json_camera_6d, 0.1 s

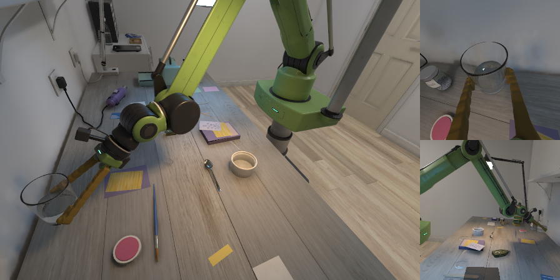R -339 146 428, -67 74 -10, -65 -51 56, 75. Camera 490, 8 -78 -62
{"arm": {"position": [-0.339, 0.146, 0.428], "rotation": [-0.358, -0.441, -0.823, -0.651, -0.514, 0.559], "gripper": 0.075}}

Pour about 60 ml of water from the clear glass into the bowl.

{"arm": {"position": [-0.297, 0.118, 0.436], "rotation": [-0.376, -0.420, -0.826, -0.658, -0.507, 0.557], "gripper": 0.066}}
